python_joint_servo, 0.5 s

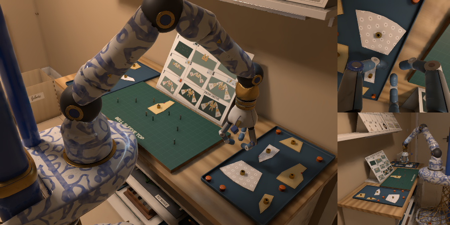R joints 47 36 18 100 -15 46 -102, 460 -261 71, 0 -1 -100, 16 99 -1, 27, tips 0 -21 133, 18 11 133, -19 11 133. Torso joints 508. Base. Camera -213 -680 693, 55 63 -55, 75 -66 0
arm.servo_j([0.814, 0.630, 0.319, 1.744, -0.269, 0.809, -1.775])
arm.gripper.move(0.027)
arm.move_thumb(0.000, -0.021, 0.133)
arm.move_index(0.018, 0.011, 0.133)
arm.move_middle(-0.019, 0.011, 0.133)
torso.move(0.508)
base.move(0.000, 0.000, 0.000)

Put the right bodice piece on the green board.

arm.servo_j([0.822, 0.685, 0.296, 1.638, -0.257, 0.856, -1.755])
